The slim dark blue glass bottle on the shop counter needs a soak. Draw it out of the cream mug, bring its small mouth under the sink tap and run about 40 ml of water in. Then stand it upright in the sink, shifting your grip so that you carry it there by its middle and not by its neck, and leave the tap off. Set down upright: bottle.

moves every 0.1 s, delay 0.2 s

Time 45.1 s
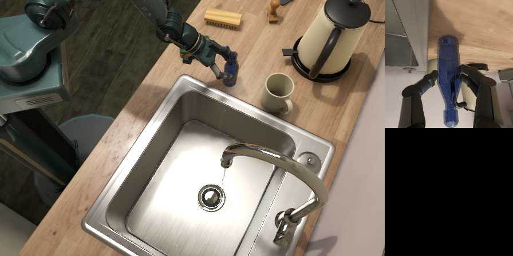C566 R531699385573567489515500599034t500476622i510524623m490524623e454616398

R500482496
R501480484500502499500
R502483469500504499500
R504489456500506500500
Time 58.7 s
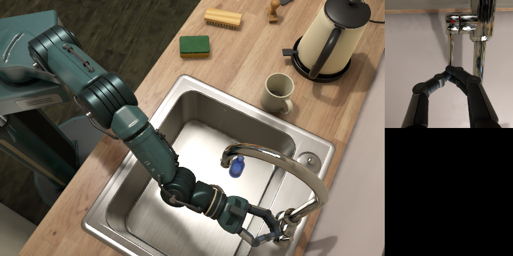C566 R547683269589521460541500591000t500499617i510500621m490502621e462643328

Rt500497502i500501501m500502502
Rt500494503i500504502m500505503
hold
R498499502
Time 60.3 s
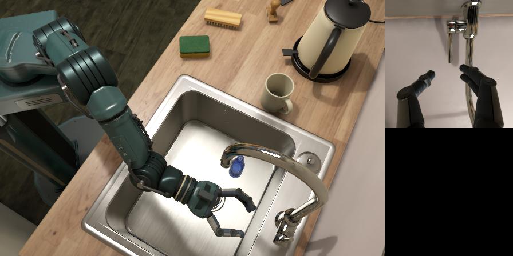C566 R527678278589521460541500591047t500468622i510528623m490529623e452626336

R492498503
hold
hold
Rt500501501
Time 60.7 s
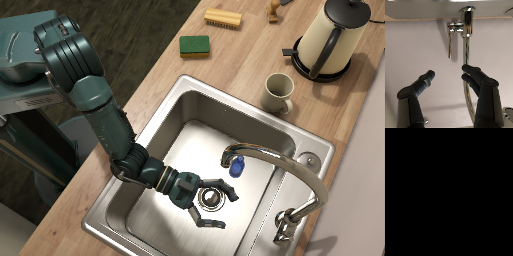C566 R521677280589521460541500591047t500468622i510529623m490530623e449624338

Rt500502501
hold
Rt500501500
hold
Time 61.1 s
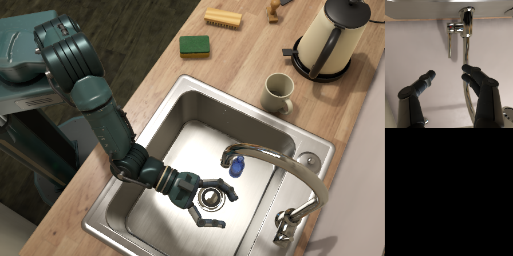C566 R521677280589521460541500591046t500469622i510529623m490530623e449624337

hold
hold
hold
hold
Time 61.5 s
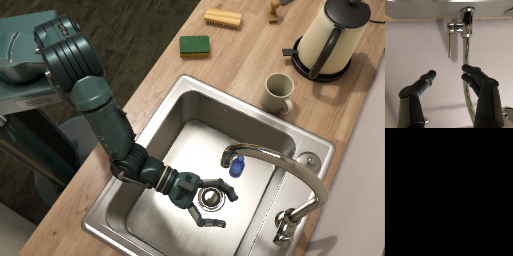C566 R521677280589521460541500591045t500470622i510529623m490530623e449624337

hold
hold
hold
hold
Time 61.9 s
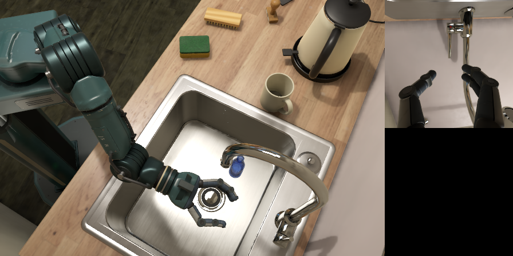C566 R521677280589521460541500591045t500470622i510529623m490530623e449624337

hold
hold
hold
hold
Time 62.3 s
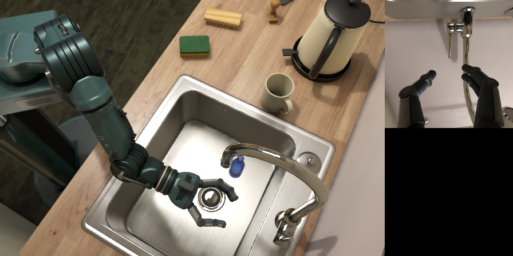C566 R521677280589521460541500591045t500470622i510529623m490530623e449624337

done
